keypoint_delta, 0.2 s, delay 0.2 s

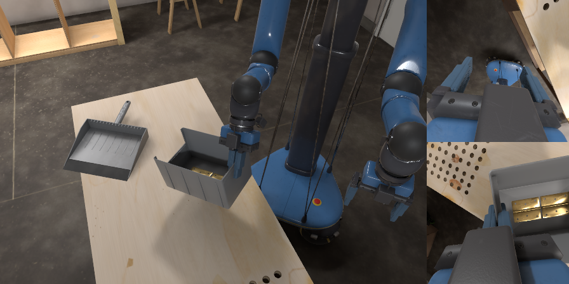R 55 734 567, -12 85 -51, -84 18 51, 7. L 367 693 434, 0 100 0, -91 0 41, 94. Camera 950, 0 73 68, 100 0 0

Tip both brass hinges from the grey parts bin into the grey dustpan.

R427469552483490488501494488 L500500501501499500501499500
